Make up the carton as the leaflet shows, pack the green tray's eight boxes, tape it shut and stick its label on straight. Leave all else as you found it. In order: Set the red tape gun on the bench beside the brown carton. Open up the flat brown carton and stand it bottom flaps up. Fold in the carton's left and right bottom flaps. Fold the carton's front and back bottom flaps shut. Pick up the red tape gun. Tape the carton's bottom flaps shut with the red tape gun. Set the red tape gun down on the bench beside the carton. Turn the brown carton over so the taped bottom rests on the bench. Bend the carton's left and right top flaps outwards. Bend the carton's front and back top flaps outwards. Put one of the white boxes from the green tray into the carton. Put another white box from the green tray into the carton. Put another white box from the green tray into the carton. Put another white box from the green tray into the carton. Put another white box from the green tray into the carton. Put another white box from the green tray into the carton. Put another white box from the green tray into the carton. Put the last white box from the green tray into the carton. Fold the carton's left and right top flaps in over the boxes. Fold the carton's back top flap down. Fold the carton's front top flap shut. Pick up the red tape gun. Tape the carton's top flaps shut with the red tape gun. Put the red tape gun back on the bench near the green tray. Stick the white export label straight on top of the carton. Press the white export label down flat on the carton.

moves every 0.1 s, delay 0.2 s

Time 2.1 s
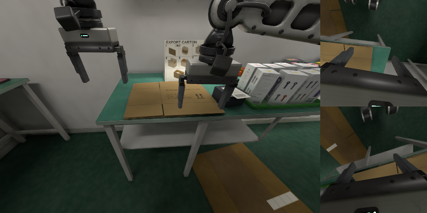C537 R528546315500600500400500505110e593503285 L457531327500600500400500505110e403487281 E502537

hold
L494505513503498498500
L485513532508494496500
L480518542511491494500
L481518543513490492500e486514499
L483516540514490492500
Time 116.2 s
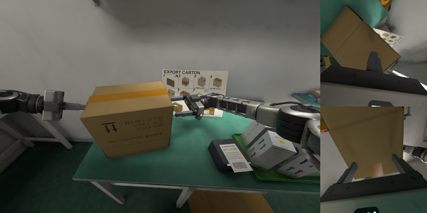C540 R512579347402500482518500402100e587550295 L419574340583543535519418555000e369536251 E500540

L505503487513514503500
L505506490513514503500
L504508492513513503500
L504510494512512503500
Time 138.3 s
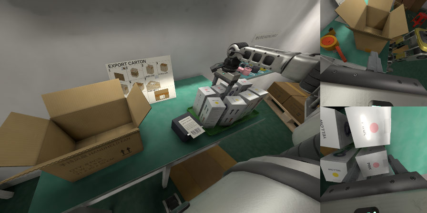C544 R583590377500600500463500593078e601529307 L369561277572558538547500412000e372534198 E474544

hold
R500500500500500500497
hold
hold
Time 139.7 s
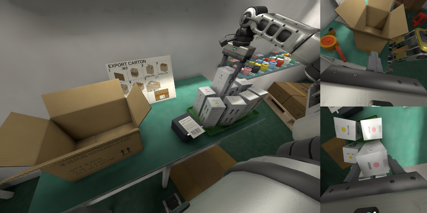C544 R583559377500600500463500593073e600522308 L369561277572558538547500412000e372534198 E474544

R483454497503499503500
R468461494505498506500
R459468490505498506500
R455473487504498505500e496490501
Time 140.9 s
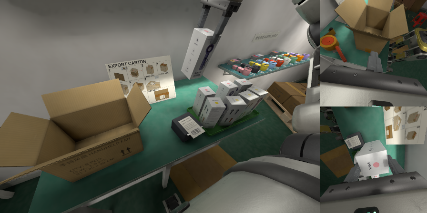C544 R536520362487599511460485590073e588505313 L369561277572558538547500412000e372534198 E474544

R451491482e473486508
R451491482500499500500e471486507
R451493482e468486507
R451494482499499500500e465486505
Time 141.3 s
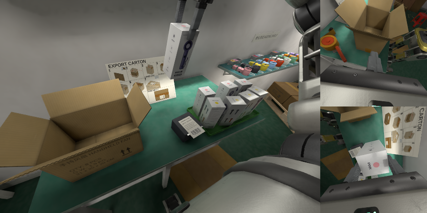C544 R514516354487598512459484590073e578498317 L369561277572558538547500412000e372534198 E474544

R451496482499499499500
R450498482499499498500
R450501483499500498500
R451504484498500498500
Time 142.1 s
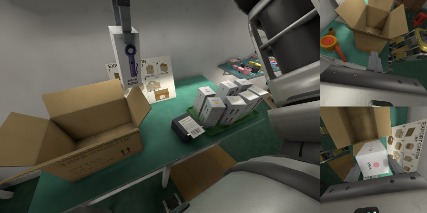C544 R470516340492599507457490590073e542489320 L369561277572558538547500412000e372534198 E474544

R469533492497500496500
R478532495497500497500
R487523497498500498500
R493512498
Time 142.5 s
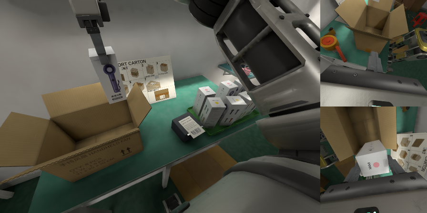C544 R454530335499600501456498590073e524494318 L369561277572558538547500412000e372534198 E474544

R497504499e498499499
Re499497499
hold
hold
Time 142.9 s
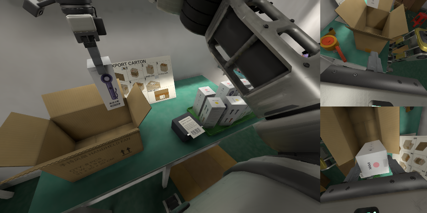C544 R451535335500600500456500590073e519497318 L369561277572558538547500412000e372534198 E474544

R500519502500501500500
R500538504500503500500
R500544503
R501541501
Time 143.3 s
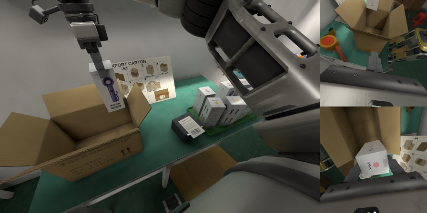C544 R451541335500600500457500590073e520498319 L369561277572558538547500412000e372534198 E474544

R501542500
R502543501
R505544503
R508543503
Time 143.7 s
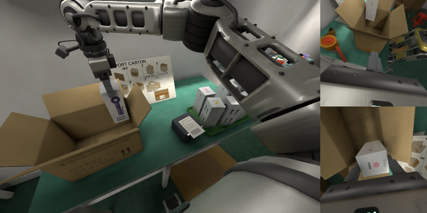C544 R451560336500600500458500591073e522506323 L369561277572558538547500412000e372534198 E474544

R507541502
R503538501e500515503
R501531501
R500524500
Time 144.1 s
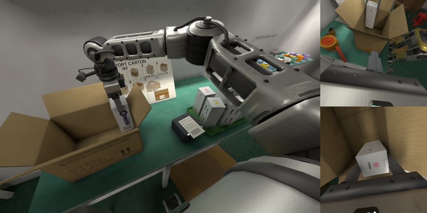C544 R454580337500600500458500591073e525516327 L369561277572558538547500412000e372534198 E474544

R500514500
R500507500500500500507
R500502500
hold
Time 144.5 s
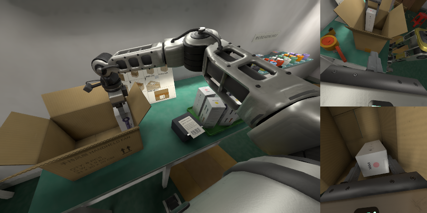C544 R454589337500600500458500591073e524520327 L369561277572558538547500412000e372534198 E474544

hold
hold
hold
R500476500
R502453501500500500510
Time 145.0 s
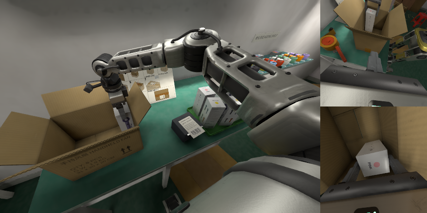C544 R454589337500600500458500591080e524521327 L369561277572558538547500412000e372534198 E474544

R510448504500500499500
R520454508
R529460512500500499500
R535465515501500498500
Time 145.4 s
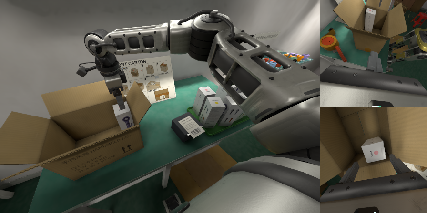C544 R457571338500600500458500591090e527513327 L369561277572558538547500412000e372534198 E474544

R539471516
R542477517500500498500
R545484519500500498500e535492499
R547489519501500498500
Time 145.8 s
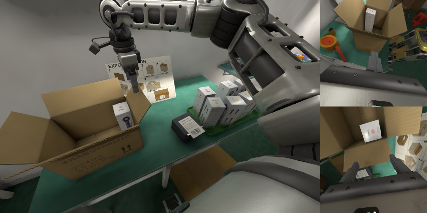C544 R473556345502600501458500591090e540506327 L369561277572558538547500412000e372534198 E474544

R548493519
R548497519500500498500
R548500519500501498500
R548501519
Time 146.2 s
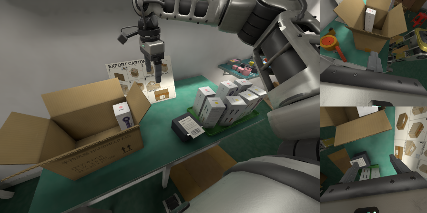C544 R494552353504600502458500591090e557504326 L369561277572558538547500412000e372534198 E474544

R548503519501500498500
R549504518e529505491
R548505518501500498500e528504489
R548505518
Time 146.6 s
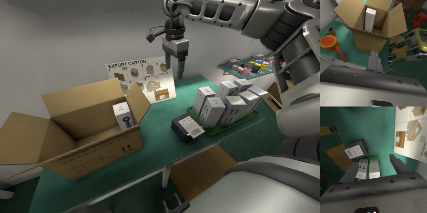C544 R516553361507600503459500591090e572507323 L369561277572558538547500412000e372534198 E474544

R548506518
R548507518500501498500
R549508517501501498500
R549508517501500498500
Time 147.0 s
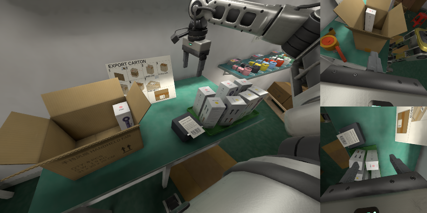C544 R537555369508600503459500591090e584510318 L369561277572558538547500412000e372534198 E474544

R548508517501500498500
R548509517
R548509517501500498500
R548510517501500498500
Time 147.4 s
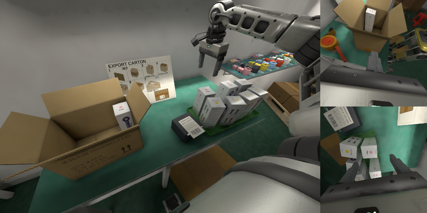C544 R559559376510599504459500591090e591515314 L369561277572558538547500412000e372534198 E474544

R548511516501501498500e505501496
R548512516501501498500
R547513515502500497500
R546517514502500497500
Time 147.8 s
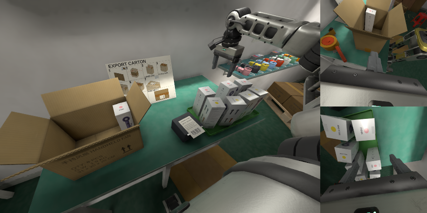C544 R581563383513599505460501592090e595517312 L369561277572558538547500412000e372534198 E474544

R540521512502501497500
R531523509502501496500
R520518506
R510510503
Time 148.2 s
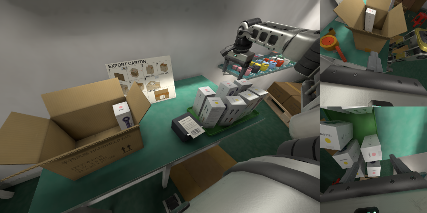C544 R600572389517598507461500592090e594520313 L369561277572558538547500412000e372534198 E474544

R503503502
R501500501
R500500500500500499500
hold
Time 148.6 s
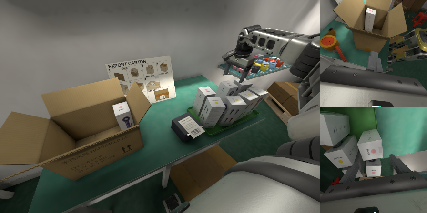C544 R604576390519598508461500592090e594521314 L369561277572558538547500412000e372534198 E474544

hold
hold
R498515497501503500500
R496530495501505501500
R498533496
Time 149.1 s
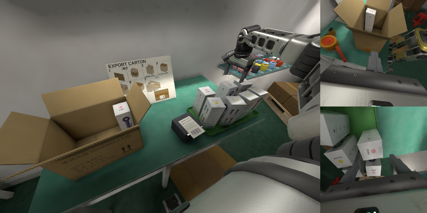C544 R604576390520598508461500592090e594521314 L369561277572558538547500412000e372534198 E474544

R499528499500501500500
R499519500
R500509500
R500503500
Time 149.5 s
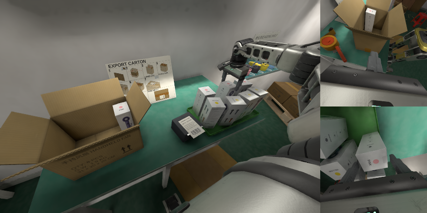C544 R603589389519598508465499594090e595526313 L369561277572558538547500412000e372534198 E474544

hold
hold
R500500500500500500497
hold
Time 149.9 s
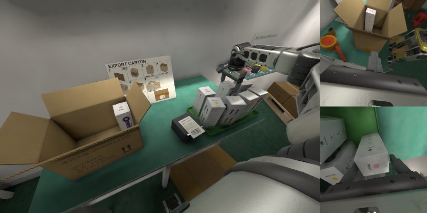C544 R603591389519598508465499594090e595526313 L369561277572558538547500412000e372534198 E474544

hold
R500500500500500500497
hold
R500500500500500500497
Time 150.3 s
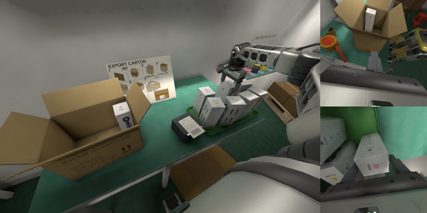C544 R603591389519598508465499594084e595526313 L369561277572558538547500412000e372534198 E474544

hold
R500500500500500500497
hold
R500500500500500500497
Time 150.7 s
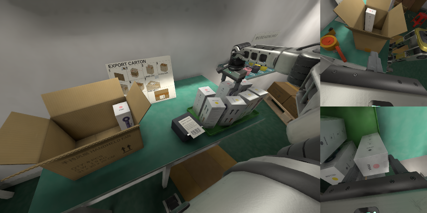C544 R603591389519598508465499594078e595526313 L369561277572558538547500412000e372534198 E474544

hold
R500500500500500500497
hold
hold
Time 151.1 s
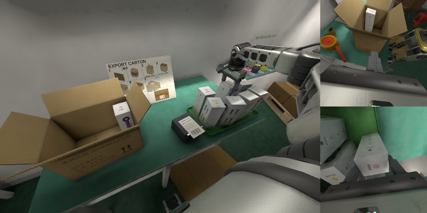C544 R603591389519598508465499594073e595526313 L369561277572558538547500412000e372534198 E474544

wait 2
R500477500
R500454500
R500443500
R500443499500500500500
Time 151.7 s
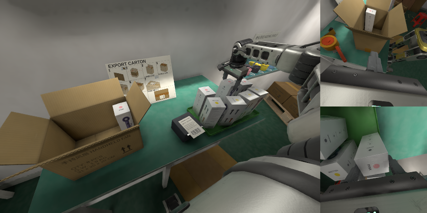C544 R603585389519598508465500594073e595525313 L369561277572558538547500412000e372534198 E474544

R500445500
R500446500e490478504
R499446500
R497447498
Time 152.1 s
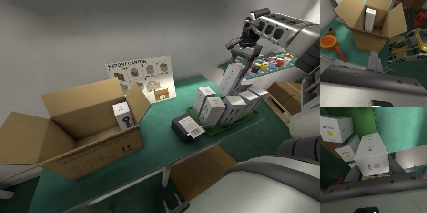C544 R603560388519598507465500594073e594518313 L369561277572558538547500412000e372534198 E474544

R485454492501500503500
R471462484502499507500
R463469478502499507500
R460475476501500505500
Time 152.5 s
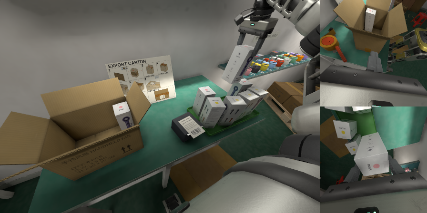C544 R599539386516598508465498594073e589509314 L369561277572558538547500412000e372534198 E474544

R458480475501500504500
R456482474501499504500
R456484473e504494494
R455485474500500502500e500488495
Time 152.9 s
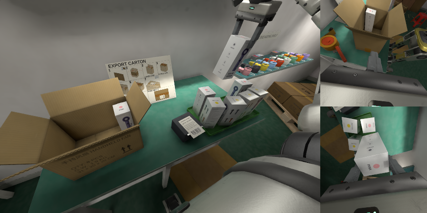C544 R581528376508599511464493593073e595507309 L369561277572558538547500412000e372534198 E474544

R454487474500500502500e497487497
R454488474500500502500e495487498
R454489475500499502500e492483498
R453489475500499502500e489478497
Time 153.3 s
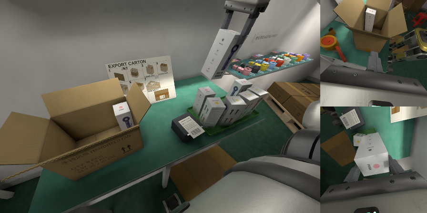C544 R561522364506599511464491593073e595504307 L369561277572558538547500412000e372534198 E474544

R453490475e486477498
R453491475e483480501
R453492476e480482504
R452492476500499501500e478482504
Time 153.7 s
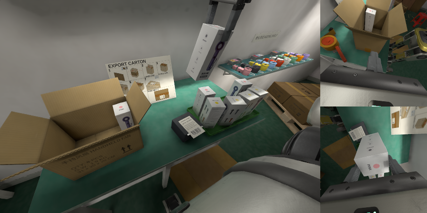C544 R541517353504599512463490593073e591495306 L369561277572558538547500412000e372534198 E474544

R452494476e475482504
R452495476e472482503
R452496477e469482503
R452497478500499500500e466483503
